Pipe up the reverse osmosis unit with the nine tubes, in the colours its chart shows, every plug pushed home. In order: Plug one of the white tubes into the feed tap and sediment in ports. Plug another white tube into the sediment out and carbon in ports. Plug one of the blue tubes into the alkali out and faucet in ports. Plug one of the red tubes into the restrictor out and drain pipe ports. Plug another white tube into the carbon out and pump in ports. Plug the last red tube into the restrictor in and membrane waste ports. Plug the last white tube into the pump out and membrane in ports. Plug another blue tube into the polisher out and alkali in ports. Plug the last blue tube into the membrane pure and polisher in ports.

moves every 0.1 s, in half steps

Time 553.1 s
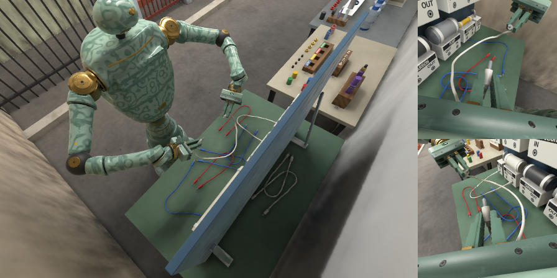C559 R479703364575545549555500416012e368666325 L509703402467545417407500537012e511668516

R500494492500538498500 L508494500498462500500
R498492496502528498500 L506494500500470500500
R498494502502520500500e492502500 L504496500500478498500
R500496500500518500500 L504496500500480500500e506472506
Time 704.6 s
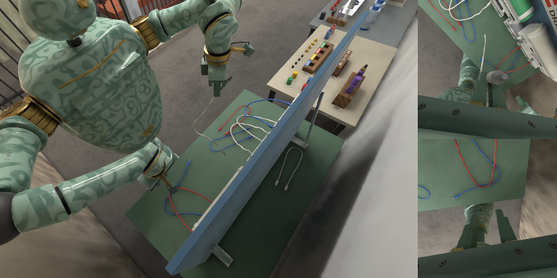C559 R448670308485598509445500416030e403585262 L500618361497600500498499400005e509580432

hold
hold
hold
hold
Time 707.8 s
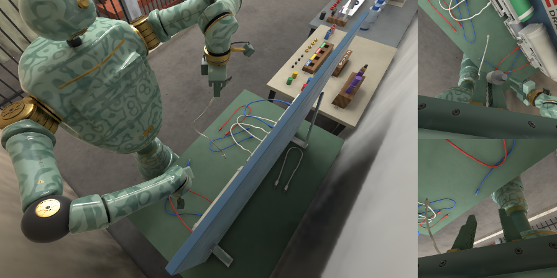C559 R460691319482588544407499464040e413606265 L500618361497600499498499400005e509581432

R534558529524552504500
R535558531526552502500
R537558533528550500500
R543556537526550498500
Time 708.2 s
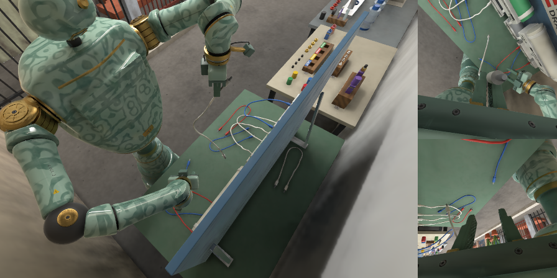C559 R467704326500578563400499501040e410622266 L500618361497600500498499400005e509580432

R549556543526552496500
R553556547528552492500
R555554551528550488500
R559554555528550486500
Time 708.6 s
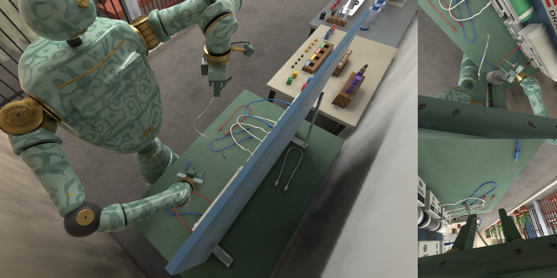C559 R478716336528564572407499536040e407640271 L500618361497600500498499400005e509580432

R561554555528550484500
R559554553524548482500
R553548547520546482500
R547540539516540484500
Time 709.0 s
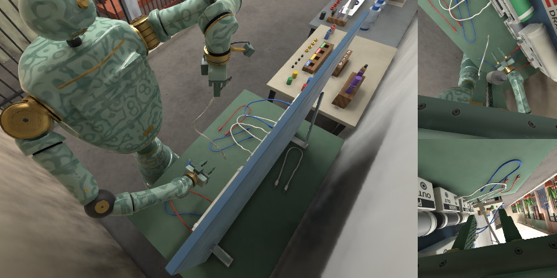C559 R490727348558546567424500565040e402663288 L500618361497600500498499400005e509580432

R532530527512530486500
R520520518508520490500
R508510506
R502502500500504498500
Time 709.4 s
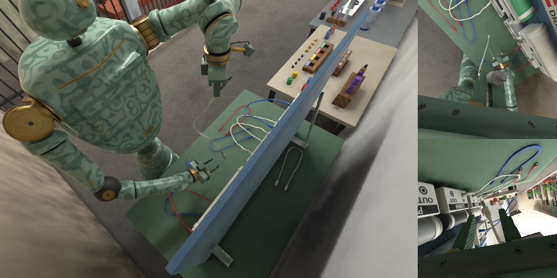C559 R495732352570537561435500576040e398672301 L500618361497600500498499400005e509580432

hold
hold
hold
R510500508
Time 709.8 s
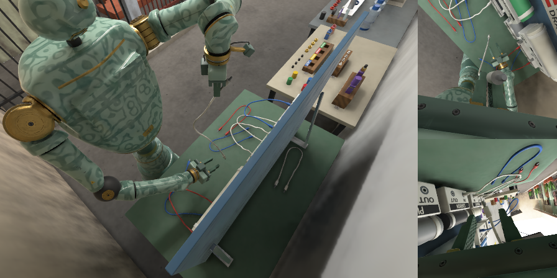C559 R495732352571537560435500576040e398672301 L500618361497600500498499400005e509580432

R520502516
R534504525
R545504533
R545506535e545494563
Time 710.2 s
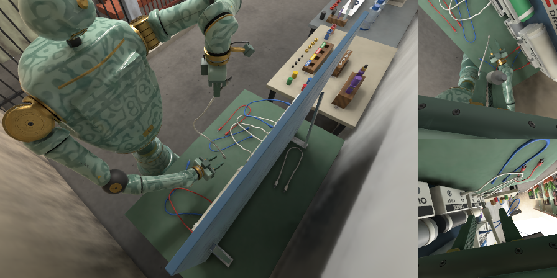C559 R502733357571537560435500576040e405672309 L500618361497600500498500400005e509580432

R539506531498502500500e539492563
R526506524e531490548
R516502514e522490530
R506500506
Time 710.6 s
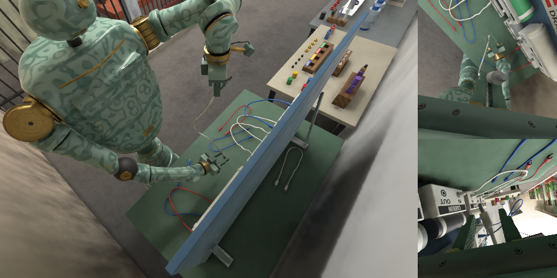C559 R508734362571537560436500576040e412670320 L500618361497600500498499400005e509580432

hold
hold
hold
R496496494
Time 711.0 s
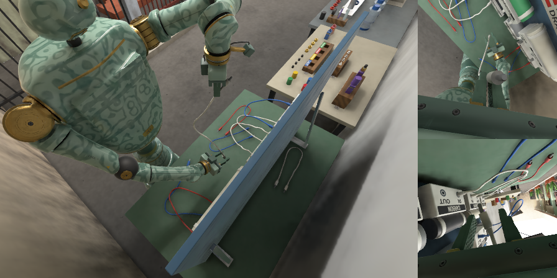C559 R508734363571538559436500577040e412670320 L500618361497600500498499400005e509580432

R492494492
R492496494
R496498498500500500460
hold
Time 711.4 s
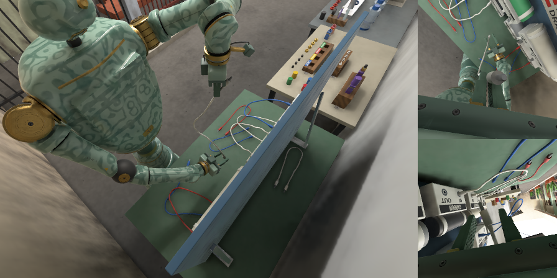C559 R507733361571538559436500577040e410671317 L500618361497600500498499400005e509580432

hold
hold
hold
hold
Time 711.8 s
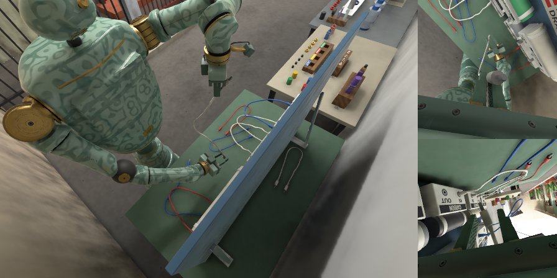C559 R507733361571538559436500577019e410671317 L500618361497600500498499400005e509580432

hold
hold
R498498500500498502500 L498500500
R496494496498496504500 L498508500500500502500
